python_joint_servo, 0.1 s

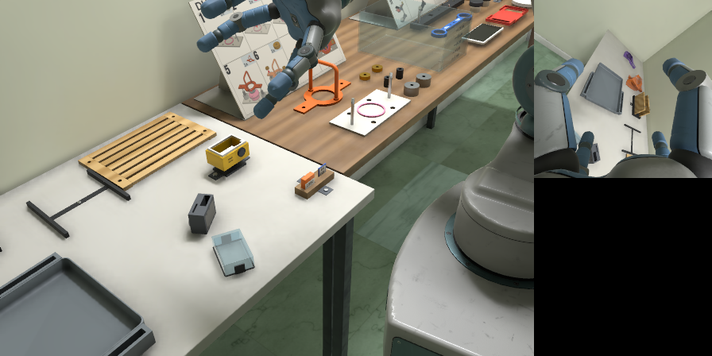R joints 94 -75 8 124 -72 12 45, 424 40 363, 37 86 -36, 92 -39 2, 152, tips 0 -85 158, 86 0 158, 0 86 158, -86 0 158. Torso joints 582. Base. Camera 41 560 648, 45 -66 -60, -85 -53 -6
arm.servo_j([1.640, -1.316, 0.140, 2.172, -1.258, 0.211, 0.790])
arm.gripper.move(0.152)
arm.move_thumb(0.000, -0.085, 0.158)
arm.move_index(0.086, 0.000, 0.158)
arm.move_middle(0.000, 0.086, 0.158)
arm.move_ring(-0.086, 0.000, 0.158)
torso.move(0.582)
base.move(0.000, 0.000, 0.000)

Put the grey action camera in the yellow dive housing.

arm.servo_j([1.612, -1.369, 0.052, 2.230, -1.059, 0.227, 0.884])
arm.gripper.move(0.134)
arm.move_thumb(0.000, -0.074, 0.157)
arm.move_index(0.076, 0.000, 0.157)
arm.move_middle(0.000, 0.076, 0.157)
arm.move_ring(-0.076, 0.000, 0.157)
